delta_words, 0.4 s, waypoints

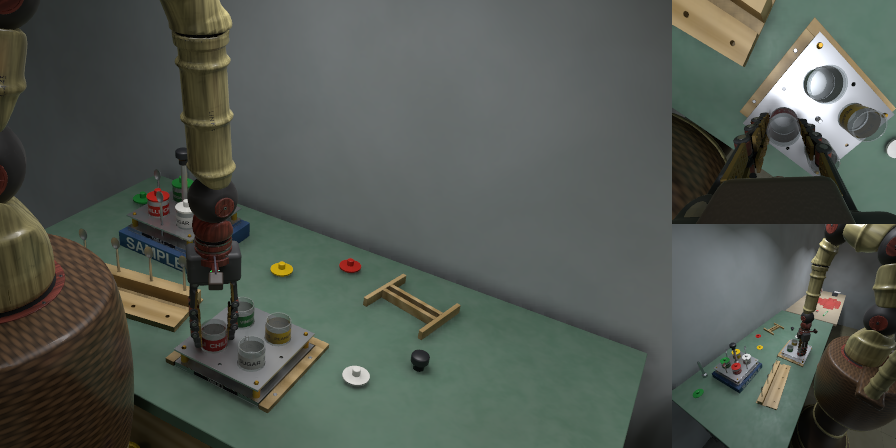R -161 819 1001, 0 100 0, 97 0 24, 47. Base. Camera 896, 4 50 87, 100 -8 0

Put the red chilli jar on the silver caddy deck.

R right 0 tipaway 0 open 12 B500500500
